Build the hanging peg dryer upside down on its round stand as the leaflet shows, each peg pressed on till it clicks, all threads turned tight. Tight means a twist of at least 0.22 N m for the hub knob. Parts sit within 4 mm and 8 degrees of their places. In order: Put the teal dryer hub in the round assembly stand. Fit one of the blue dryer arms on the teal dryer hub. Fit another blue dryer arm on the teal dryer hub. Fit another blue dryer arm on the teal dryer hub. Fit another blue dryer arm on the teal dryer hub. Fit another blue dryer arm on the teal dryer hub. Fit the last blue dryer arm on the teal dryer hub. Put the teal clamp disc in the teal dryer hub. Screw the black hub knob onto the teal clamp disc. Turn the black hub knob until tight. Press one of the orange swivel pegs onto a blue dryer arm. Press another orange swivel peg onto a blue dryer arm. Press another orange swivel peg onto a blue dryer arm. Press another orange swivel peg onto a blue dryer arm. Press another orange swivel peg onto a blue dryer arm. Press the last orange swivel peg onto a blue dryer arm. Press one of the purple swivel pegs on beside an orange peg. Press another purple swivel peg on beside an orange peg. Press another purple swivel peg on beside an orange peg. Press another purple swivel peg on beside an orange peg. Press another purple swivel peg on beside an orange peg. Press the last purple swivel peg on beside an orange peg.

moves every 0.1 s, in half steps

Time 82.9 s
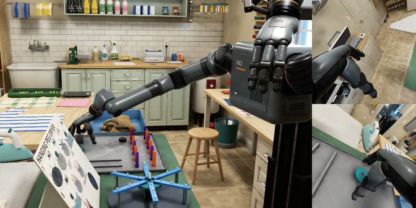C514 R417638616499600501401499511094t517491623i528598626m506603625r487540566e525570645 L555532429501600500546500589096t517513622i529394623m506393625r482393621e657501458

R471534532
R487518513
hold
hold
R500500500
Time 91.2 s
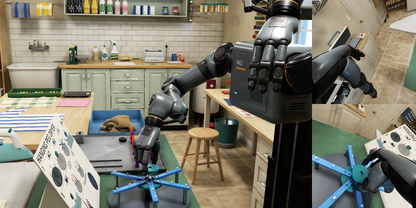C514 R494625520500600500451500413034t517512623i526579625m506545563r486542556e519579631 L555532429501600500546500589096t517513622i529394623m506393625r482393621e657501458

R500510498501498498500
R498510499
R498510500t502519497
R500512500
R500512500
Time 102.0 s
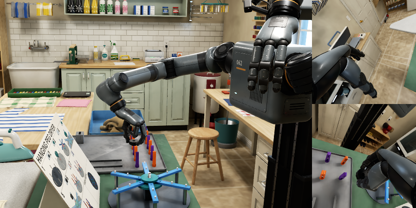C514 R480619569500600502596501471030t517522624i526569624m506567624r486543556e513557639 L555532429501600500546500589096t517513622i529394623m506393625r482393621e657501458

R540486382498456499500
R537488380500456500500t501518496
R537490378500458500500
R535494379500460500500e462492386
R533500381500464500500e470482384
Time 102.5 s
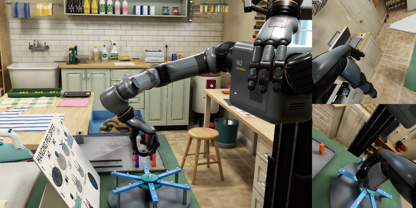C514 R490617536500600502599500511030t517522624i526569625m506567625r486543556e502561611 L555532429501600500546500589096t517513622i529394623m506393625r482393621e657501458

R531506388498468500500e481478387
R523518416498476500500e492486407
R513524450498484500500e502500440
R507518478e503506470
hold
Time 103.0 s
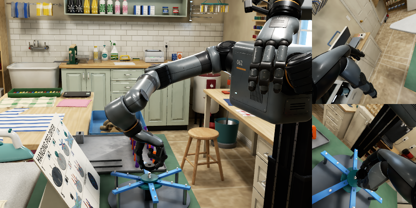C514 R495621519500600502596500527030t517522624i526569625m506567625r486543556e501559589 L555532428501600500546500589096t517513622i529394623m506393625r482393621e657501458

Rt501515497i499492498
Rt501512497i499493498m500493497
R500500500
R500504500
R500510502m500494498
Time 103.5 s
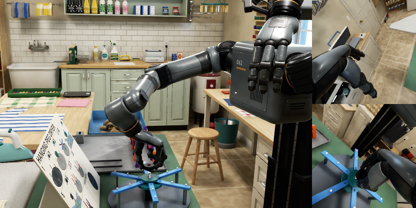C514 R494622520500600501596500527030t516521623i525568624m506567624r486543556e501559590 L555532428501600500546500589096t517513622i529394623m506393625r482393621e657501458

R501512504
R501510504
R500510502
R500512500
R500512500
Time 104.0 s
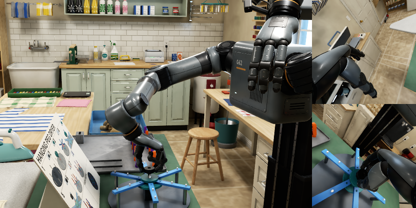C514 R495625520500600501596500527030t516521623i525568624m506567624r486543556e501560590 L555532429501600500546500589096t517513622i529394623m506393625r482393621e657501458

R500512500t502514498m500493498
R500512500m500494498
R500510500
R500506500
R500500500t501515497m500493498
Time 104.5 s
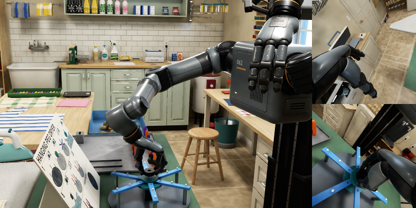C514 R495627520499600501596500527030t517521624i525568624m506567624r486543556e502561590 L555532429501600500546500589096t517513622i529394623m506393625r482393621e657501458

Rt501516497i499492499m500492498
hold
Rm500492497
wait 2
R500502500500510500500t501517496i499492498
R498500500500546500500
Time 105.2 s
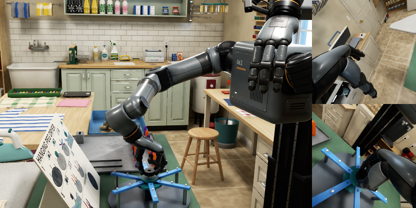C514 R495627520499600501597500524030t517521624i525568625m506567624r486543556e502561590 L555532429501600500546500589096t517513622i529394623m506393625r482393621e657501458

R498500500500582500500t501516497
R499500502500596500500
R499500504500598498500t502514497i499493498m500492497
R497500503500600498500
R497502503500598500500
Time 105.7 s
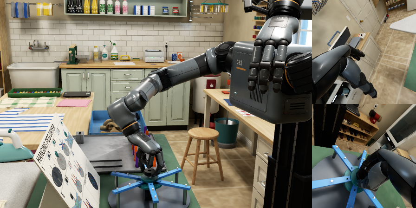C514 R495627520500600502582501443030t516522624i526569625m506567625r486543556e504565611 L555532429501600500546500589096t517513622i529394623m506393625r482393621e657501458

R499502502500598500500t502513497
R499502502500598500500
R499502502500598500500
R499502502500598500500
R499504502500598498500
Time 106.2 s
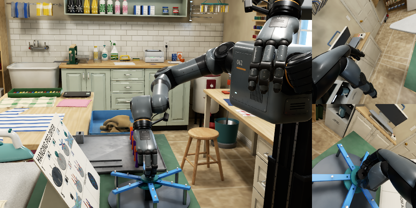C514 R495627520501600502505502400030t517522623i526569624m506567624r486543556e512568629 L555532429501600500546500589096t517513622i529394623m506393625r482393621e657501458

R499504502498598499500
R499504502500598500500
R499504502500598500500
R499504502500598500500
R499504502500600500500
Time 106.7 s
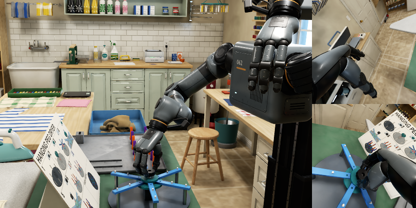C514 R495627519502600499424501435030t517521623i526569624m506567624r486543556e523587626 L555532429501600500546500589096t517513622i529394623m506393625r482393621e657501458

R497504503501600498500
R499504502501590498500m500494498
R499504502502554500500
hold
hold
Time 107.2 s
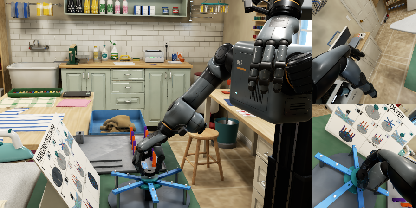C514 R495627519502600497401502490030t516521623i525568624m506567624r486543556e529597612 L555532428501600500546500589096t517513622i529394623m506393625r482393621e657501458

R499500502500500500500 L498498500
hold
hold
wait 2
R500502500t501508499i500497499m500497499
R500504500t500501500i500499500m500499500
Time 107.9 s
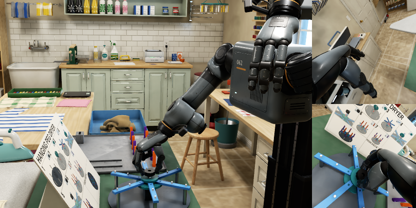C514 R495627519502600497401501490031t517520624i525569624m506567624r486543556e529597612 L555532428501600500546500589096t517513622i529394623m506393625r482393621e657501458

Rt500499500i500501500m500501500
Rt500499500i500502500m500502500
Rt500498500i500502500m500503500
R502502501500492502500t500498500i500503500m500503500
R502500501503454503500t500494500i501507500m500509500r500499503
R502498501505414505500t500496500i501507500r500498506
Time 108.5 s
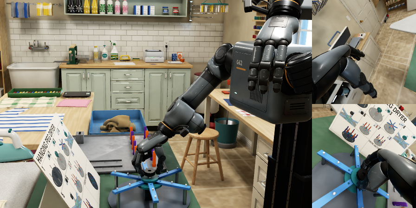C514 R495627519501600499403501476040t516516624i526573624m506572624r486542557e528596616 L555532428501600500546500589096t517513622i529394623m506393625r482393621e657501458

R500498502503394505500t500498500m500506500r500497507e467432584
R500498500499390502500r500499506
R500498500498388499500r500500505
R500496498498390499500m500501500
R500496498498396500500
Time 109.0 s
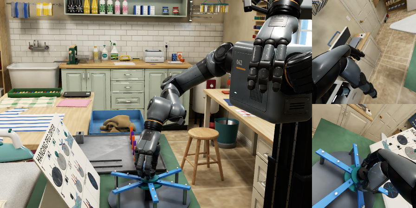C514 R495628520499600501470501405047t516514624i526578624m506578624r487540566e517575631 L555532429501600500546500589096t517513622i529394623m506393625r482393621e657501458

R498496499498406500500 L500500498
R498496499498408499500
R498496499500406498500
R500496498500400498500
R501496496498396499500
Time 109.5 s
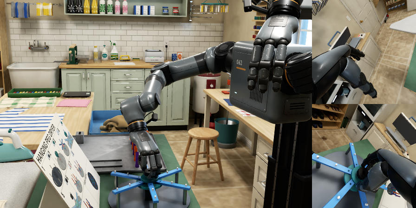C514 R494628521499600500556501417048t516514624i526578624m506579624r487541566e506562621 L555532429501600500546500589096t517513622i529394623m506393625r482393621e657501458

R501496496498392499500
R501496498500390500500
R501496498500388500500
R501498498502390500500e491488395
R503498497502408500500
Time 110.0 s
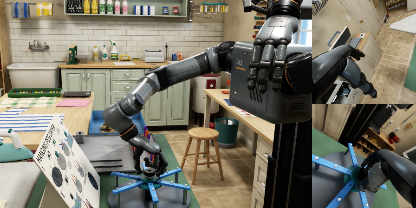C514 R494628520500600499600500504048t516514624i526578624m506579624r487541566e501562595 L555532428501600500546500589096t517513622i529394623m506393625r482393621e656500458

R501498498502448501500
hold
R500498502500498500500
hold
hold
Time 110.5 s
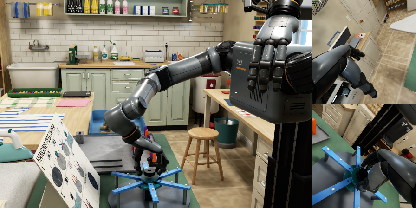C514 R494627520501600499596499527048t516514624i526578624m506579624r487541566e501561590 L555532429501600500546500589096t517513622i529394623m506393625r482393621e656500458

Rt500505500i500496500m500496500
hold
Rt500505500i500496500m500496500
Rt500504500i500496500m500496500
Rt500504500i500496500m500496500
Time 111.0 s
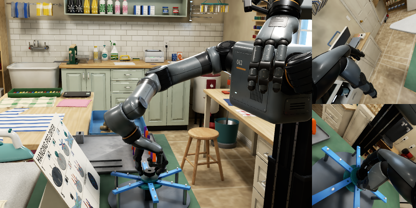C514 R494627520501600500596499527037t516520624i526573624m506574624r487541566e501561590 L555532428501600500546500589096t517513622i529394623m506393625r482393621e656500458

R500500502500502500500t500504500i500496500m500496500
R500500500500518500500t500504500i500501500m500496500
R498500500500554500500t500499500m500496500
R499500502500584500500t501504499i500498500m500499500
R499502504502596500500t501509498i500494499m500498499r500500498
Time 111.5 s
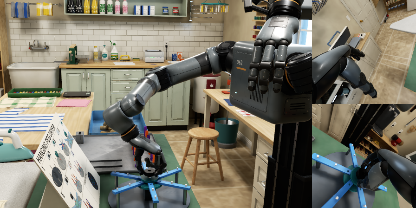C514 R494627520500600500600500491033t516522624i526573624m506570625r487541566e502563598 L555532428501600500546499589096t517513622i529394623m506393625r482393621e656500458

R497500505500598500500t502514497i499493499m500495498r500500497
R499500504500596500500
R501502504500596498500i499493499m500494498r500500497
R500504502500598498500r500500497
R500504502500598500500
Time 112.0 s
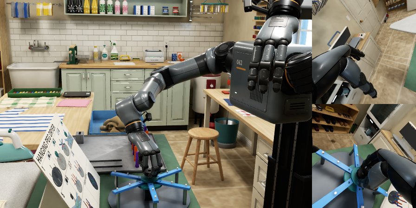C514 R494628520500600501553501415030t516524623i526572625m506570624r487541562e507565622 L555532428501600500546499589096t517513622i529394623m506393625r482393621e656500458

R500504502500596500500r500500497
R500504502500598498500
R500504502500598498500
R500504502500598500500r500501498
R500504500500598500500
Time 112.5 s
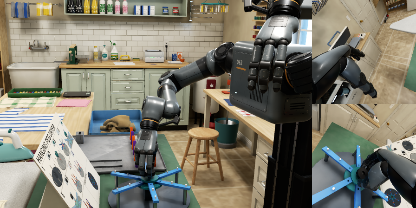C514 R495628520502600501465501406030t516524623i526572625m506570624r487541559e517574632 L555532428501600500546500589096t517513622i529394623m506393625r482393621e656500458

R500504500500598500500
R498504500502598500500r500501499
R498504500502598500500
R498506500502598500500
R498506500502584500500
